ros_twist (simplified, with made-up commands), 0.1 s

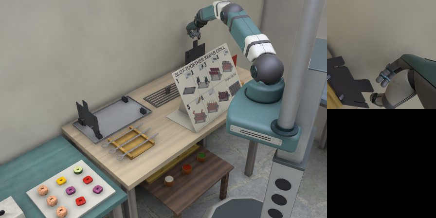R 608 -598 202, -10 -48 -87, 97 -24 2, 24, tips 15 27 124, 21 66 125, 4 66 125. Base. Camera -146 1130 1042, 40 -70 -59, -88 -48 -2

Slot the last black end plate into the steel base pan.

twist: {linear: {x: 0.000, y: 0.002, z: -0.017}, angular: {x: 0.00, y: 0.00, z: 0.00}}
gripper: {position: 0.024}
thumb: {thumb_x: 0.000, thumb_y: 0.000, thumb_z: 0.000}
index: {index_x: 0.000, index_y: 0.000, index_z: 0.000}
middle: {middle_x: 0.000, middle_y: 0.000, middle_z: 0.000}
cmd_vel: {linear: {x: 0.000, y: 0.000}, angular: {z: 0.00}}
